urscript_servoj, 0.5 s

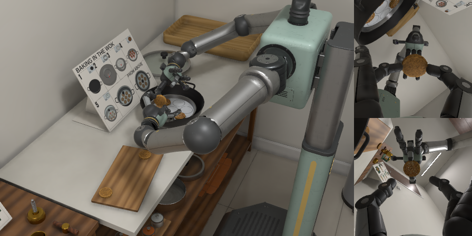R joints 63 29 -85 88 -15 45 11, 487 137 207, -27 96 -1, -68 -19 71, 62, tips 0 -41 145, 23 102 129, 0 39 146, -23 102 129. L joints 82 82 -122 111 17 46 -69, 469 211 203, 27 -96 -5, 70 16 70, 40, tips 0 32 129, 23 -86 142, 0 -25 131, -23 -78 145. Torso joints 746. Base. Camera -202 1440 1150, 35 -72 -59, -89 -45 1
servoj([1.1003, 0.5067, -1.4920, 1.5333, -0.2646, 0.7817, 0.1937]) # right
rq_move(129) # right
set_thumb([0.000, -0.041, 0.145]) # right
set_index([0.023, 0.102, 0.129]) # right
set_middle([0.000, 0.039, 0.146]) # right
set_ring([-0.023, 0.102, 0.129]) # right
servoj([1.4332, 1.4313, -2.1264, 1.9437, 0.2977, 0.8102, -1.2039]) # left
rq_move(175) # left
set_thumb([0.000, 0.032, 0.129]) # left
set_index([0.023, -0.086, 0.142]) # left
set_middle([0.000, -0.025, 0.131]) # left
set_ring([-0.023, -0.078, 0.145]) # left
set_torso([0.746])
set_base([0.000, 0.000, 0.0000])

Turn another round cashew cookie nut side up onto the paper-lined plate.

rq_move(130) # right
servoj([1.3864, 1.3641, -2.1210, 1.9493, 0.3959, 0.7618, -1.1760]) # left
rq_move(205) # left
set_thumb([0.000, 0.029, 0.129]) # left
set_index([0.023, -0.090, 0.139]) # left
set_middle([0.000, -0.020, 0.130]) # left
set_base([0.000, 0.000, -0.0003])
